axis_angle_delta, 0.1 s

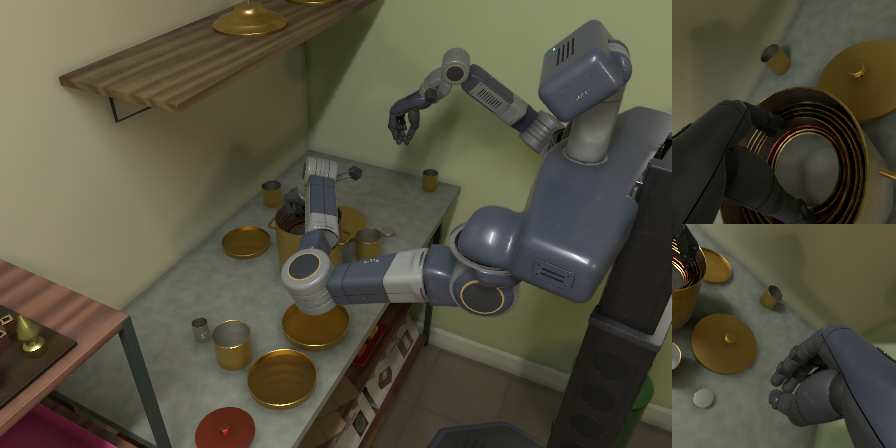R 538 -266 289, 0 0 -100, 97 24 0, 2, tips 15 38 124, 21 56 125, 4 56 125, -13 56 122, -28 58 109. L 626 22 146, 1 1 -100, -89 45 0, 92, tips 14 6 125, 24 -101 126, 6 -101 126, -10 -43 56, -22 -42 51. Base. Camera -154 879 970, 51 -63 -58, -78 -62 -1

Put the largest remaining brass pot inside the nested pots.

right position: 0.0 0.0 0.0; thumb: 0.0 0.0 0.0; index: 0.0 0.0 0.0; middle: 0.0 0.0 0.1; ring: 0.0 0.1 0.0; little: 0.0 0.0 0.0
left position: 0.0 0.0 0.0; rotation: 0.65 0.75 0.10 0.1; gripper: 9.4; thumb: 0.0 0.3 -0.1; index: 0.0 -0.1 0.0; middle: 0.0 -0.2 0.0; ring: 0.0 0.1 0.4; little: 0.0 0.1 0.3
